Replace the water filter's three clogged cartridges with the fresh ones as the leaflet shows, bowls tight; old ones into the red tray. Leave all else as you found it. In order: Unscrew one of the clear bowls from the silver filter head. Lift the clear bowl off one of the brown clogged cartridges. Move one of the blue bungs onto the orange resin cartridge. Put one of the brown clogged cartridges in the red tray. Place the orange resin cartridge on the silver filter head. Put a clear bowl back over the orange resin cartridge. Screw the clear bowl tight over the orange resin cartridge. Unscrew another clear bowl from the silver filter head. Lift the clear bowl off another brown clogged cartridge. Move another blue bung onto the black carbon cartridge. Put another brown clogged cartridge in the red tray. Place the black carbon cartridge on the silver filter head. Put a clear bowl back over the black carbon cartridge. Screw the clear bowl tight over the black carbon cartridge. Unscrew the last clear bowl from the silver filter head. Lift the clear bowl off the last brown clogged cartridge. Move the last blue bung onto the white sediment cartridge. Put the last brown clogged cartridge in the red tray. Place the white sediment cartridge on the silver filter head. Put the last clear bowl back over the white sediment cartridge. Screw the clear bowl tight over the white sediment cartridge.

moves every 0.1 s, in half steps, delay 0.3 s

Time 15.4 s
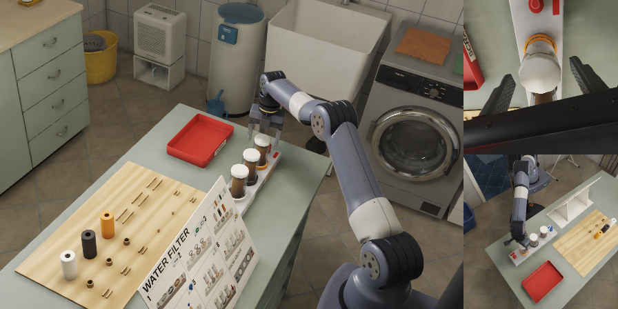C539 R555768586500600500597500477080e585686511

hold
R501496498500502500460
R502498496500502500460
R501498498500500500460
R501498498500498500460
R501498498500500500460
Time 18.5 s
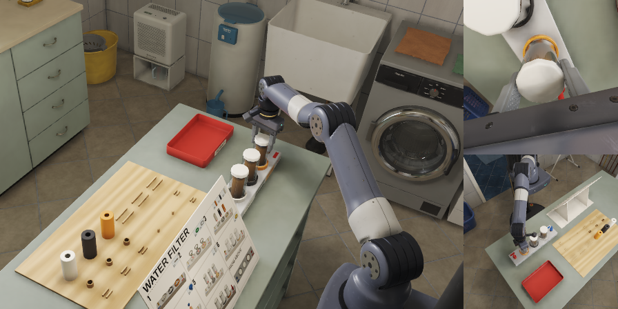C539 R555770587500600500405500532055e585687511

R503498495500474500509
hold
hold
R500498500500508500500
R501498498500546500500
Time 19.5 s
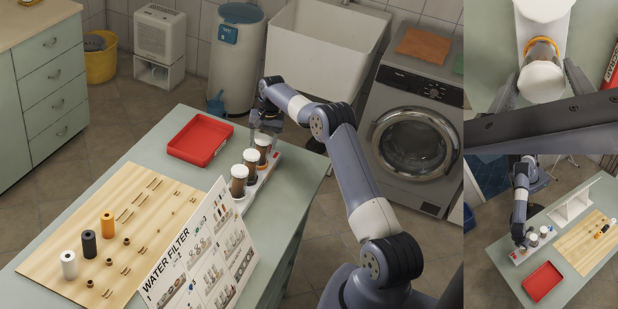C539 R555770586500600500405500532064e585687511

R501500498500610500500
R501498498500608500500
R501498498499610502500
R501498498500610500500
R502498496500608500500
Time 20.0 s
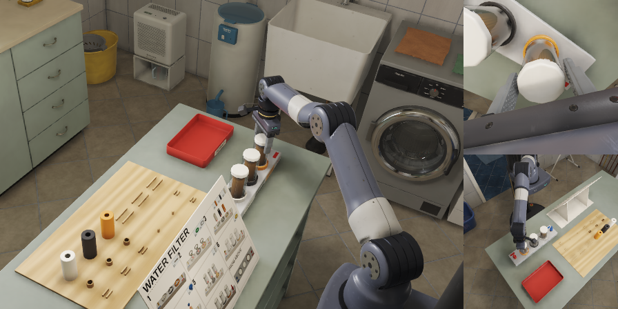C539 R555770586500600500478500598064e585687511

R502498496500608500500
R503496499500608500500
R501498498500608500500
R501500498500610500500
R501498498500610500500
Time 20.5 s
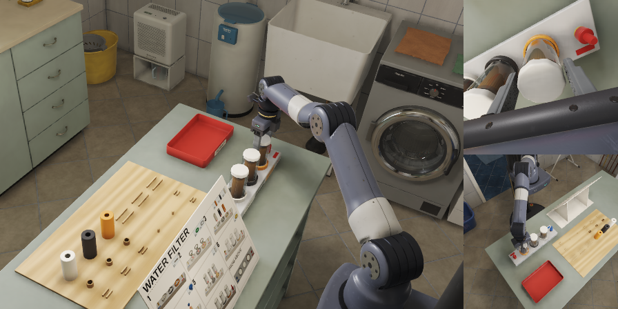C539 R555770586500600500572500569064e585687511

R501498498500608500500
R501498498502608501500
R501498498502610501500
R501496498500608500500
R501498498499610502500
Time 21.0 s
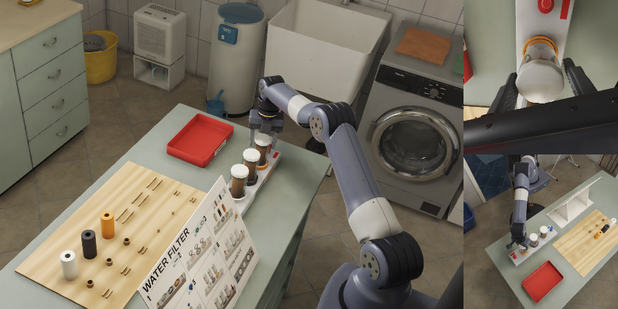C539 R555770586500600500597500474064e585687511

R501500498500610500500
R501498498500608500500
R501498498500608500500
R503498499500608500500
R501498498500604500500
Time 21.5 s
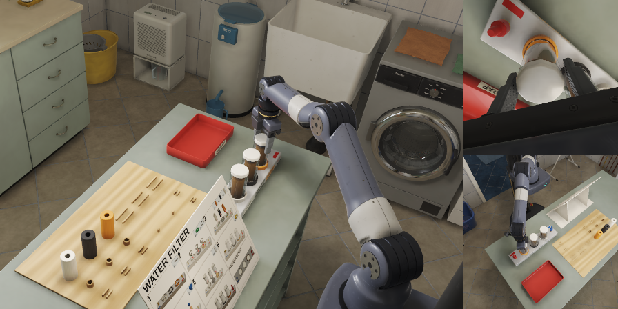C539 R555770586500600500528500404064e585687511

R502498496500582500500
R502498496502550501500
R501498498502526501500
hold
hold
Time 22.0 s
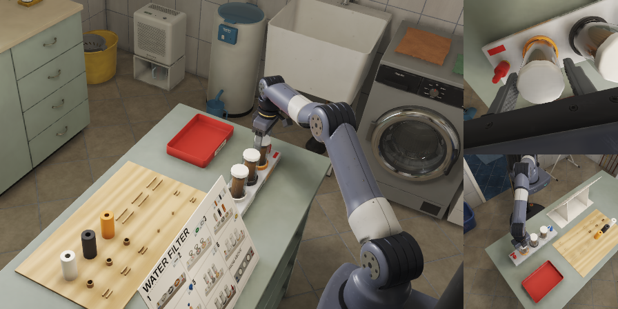C539 R555770586500600500444500417064e585687511

R501498498500498500460
R501498498500500500460
R501498498500500500460
R502498496500500500490
R502498496500500500490
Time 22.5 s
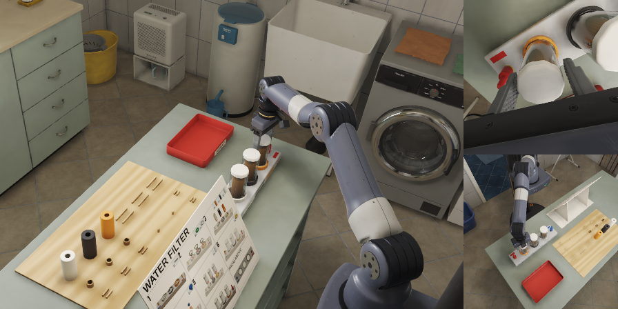C539 R555770586500600500439500421056e585687511

R502498496500500500490
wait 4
R502498496500454500500
R502498496500406500500
R502498496500388500500
R502498496500390500500
R502498496500390500500
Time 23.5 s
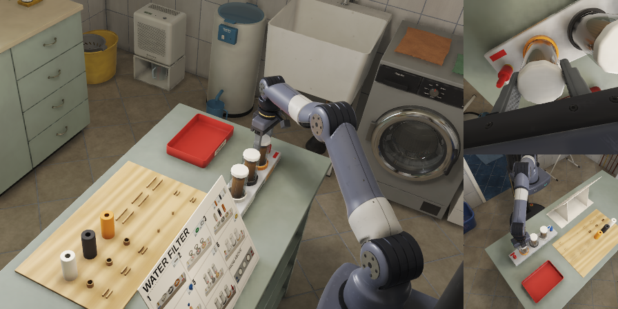C539 R555770586500600500458500409055e585687511

R502498496500390500500
R502498496500388500500
R500498496500388500500
R500498496500388500500
R502498496502390501500
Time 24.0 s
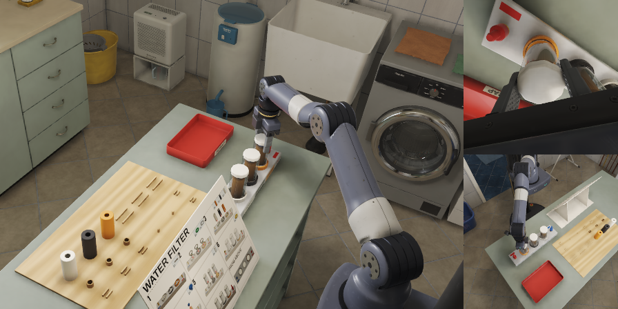C539 R555770586500600500565500424055e585687511

R502498496502390501500
R502498496502388501500
R503498495502390501500
R503498495502388501500
R502498496502388501500
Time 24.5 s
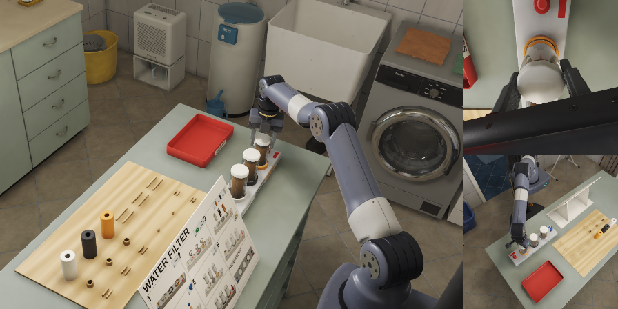C539 R554770586500600500600500508055e585687511

R502498496500390500500
R502498496502390501500
R502498496502390501500
R502498496500390500500
R502498496499388502500
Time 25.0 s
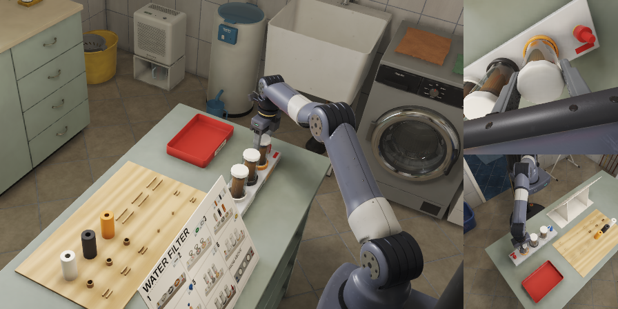C539 R554770586500600500543500590055e585687511

R503498497499388502500
R503498497499390502500
R503498497499390502500
R502498496500390500500
R502498496500388500500
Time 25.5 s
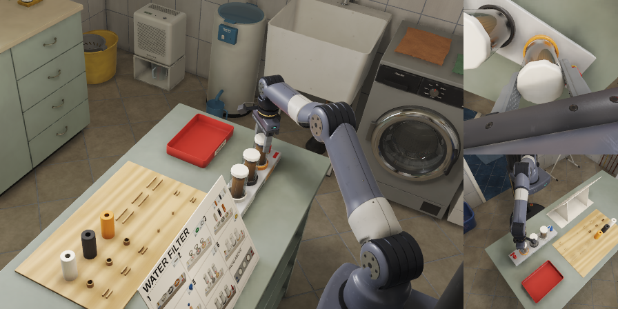C539 R554769586500600500444500583055e585687511

R502498496500396500500
R503498497500420500500
R502498496500448500514
R502498496500474500509
hold
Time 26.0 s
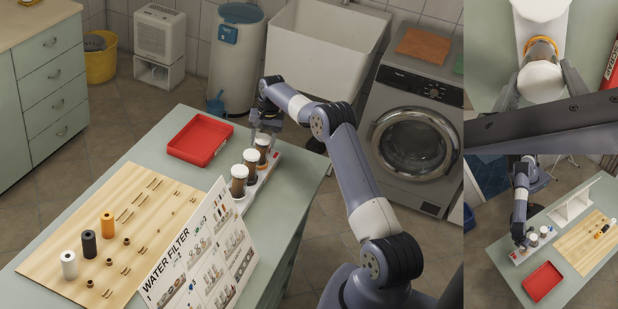C539 R555769586500600500400500498055e585686511

hold
R502498501500508500500
R502498501500546500500
R501498498500588500500
R501498498500608500500
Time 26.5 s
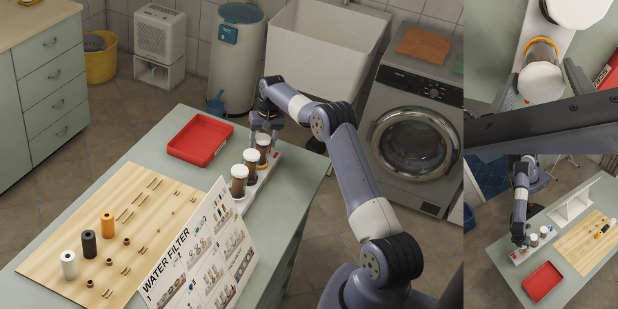C539 R555769586500600500402500482064e585686511

R501498498500612500500
R501498498500610500500
R501496498500610500500
R502498496500612500500
R502498496500610500500
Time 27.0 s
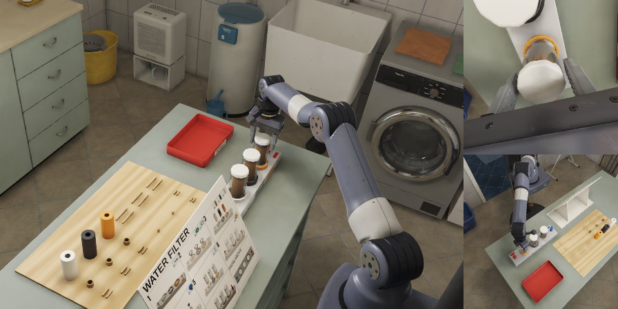C539 R555769586500600500428500569064e585687511

R501498498500610500500
R501498498500610500500
R501498498500612500500
R501498498502610501500
R501498498502610501500
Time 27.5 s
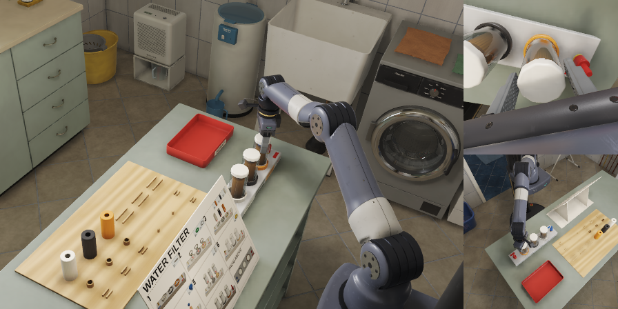C539 R555769586500600500513500599064e585687511

R501498498500612500500
R501498498499610502500
R501498498499610502500
R501498498500612500500
R501500498500612500500
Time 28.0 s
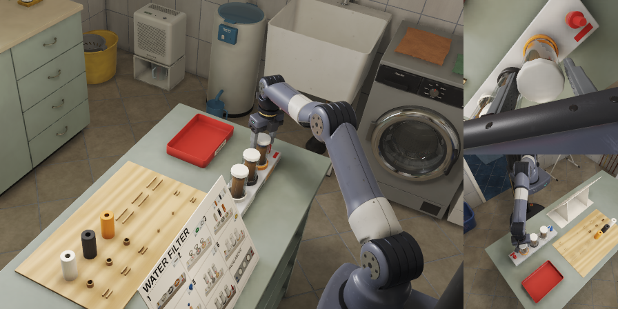C539 R555769586500600500592500539064e585687511

R501498498500610500500
R503496499500608500500
R501498498500610500500
R502498496500610500500
R502498496500610500500
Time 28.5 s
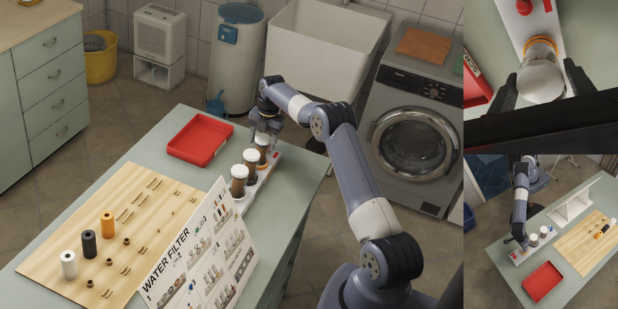C539 R555769586500600500579500439064e585687511

R501498498500608500500
R501498498500608500500
R501498498500604500500
R501498498502582501500
R501498498502552501500
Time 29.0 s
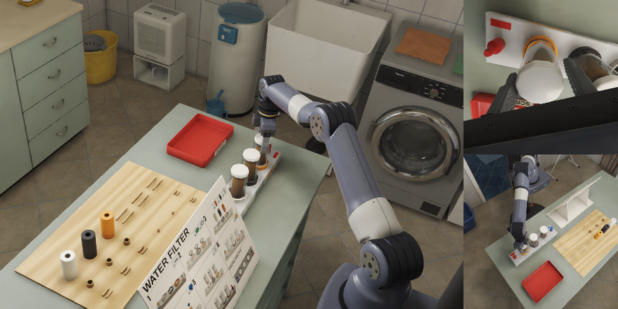C539 R555769586500600500489500401064e585687511

R501498498500526500500
hold
hold
R501498498500498500460
R501498498500498500460
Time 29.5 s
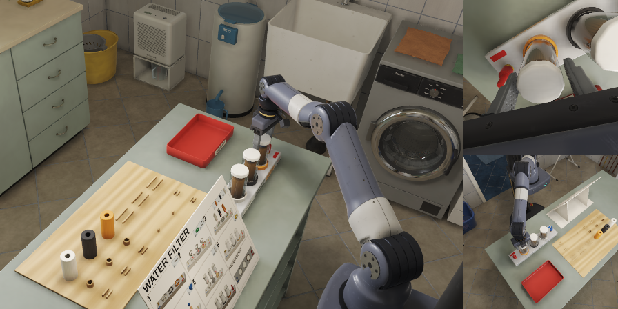C539 R555769586500600500438500421064e585687511

R501498498500500500460
R502498496500500500490
R502498496500500500490
R502498496500500500490
hold
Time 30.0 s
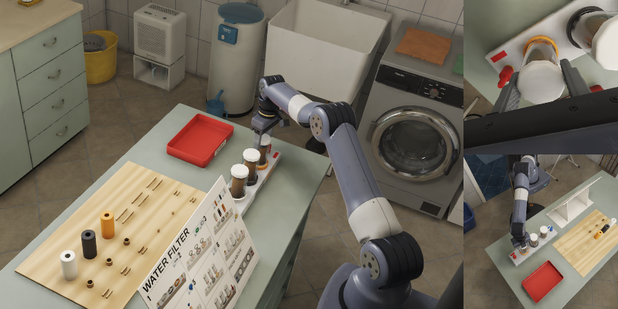C539 R555769586500600500439500421055e585687511

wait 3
R502496496500454500500
R502496496500408500500
R502496496500390500500
R502496496500388500500
R502496496500388500500
R502496496500388500500
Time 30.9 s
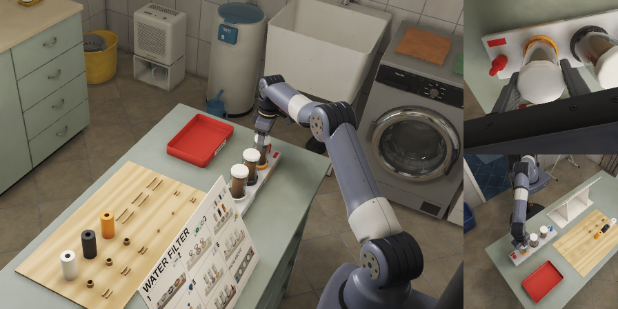C539 R555769586500600500488500401055e585687511

R502496496500386500500
R502496496500388500500
R502496496500386500500
R502496496500388500500
R502496496500388500500
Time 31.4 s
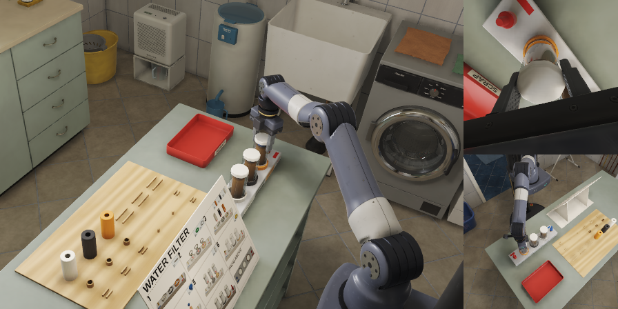C539 R555769586500600500579500439055e585687511

R502496496500388500500
R502496496500386500500
R503496495500386500500
R503496495500388500500
R503496495500388500500
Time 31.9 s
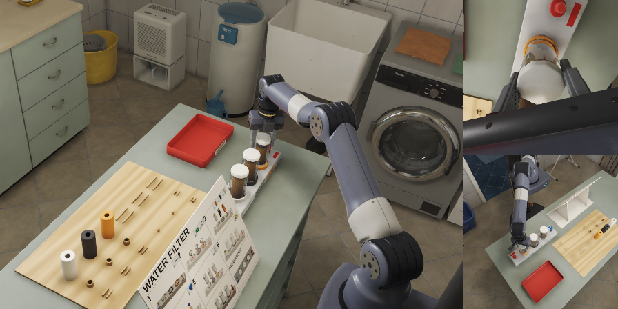C539 R554769586500600500592500538055e585687511

R503496495500388500500
R502496496500388500500
R502496496500388500500
R502496496500386500500
R502496496500390500500
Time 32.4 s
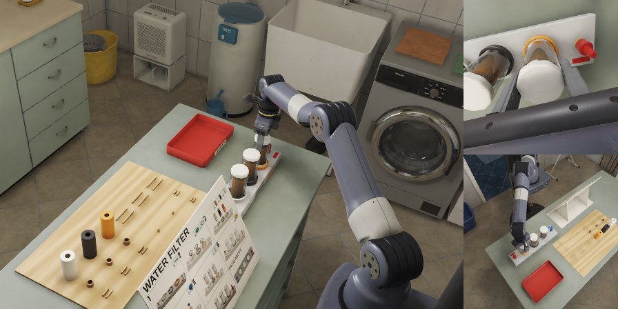C539 R554769586500600500515500599055e585687511

R503496497500390500500
R503496497500386500500
R503496497500388500500
R502496496500390500500
R502496496500394500500
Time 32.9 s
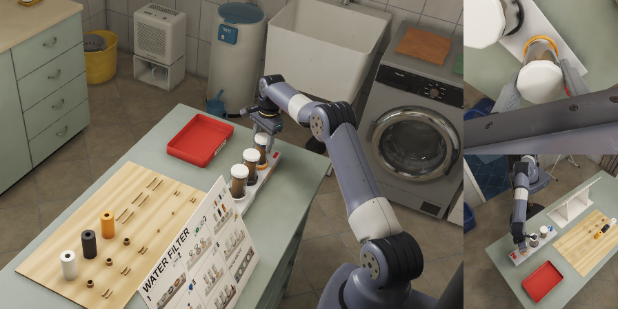C539 R554769586500600500421500562055e585687511

R502496496500418500500
R502496496500448500514
R502496496500474500509
hold
hold
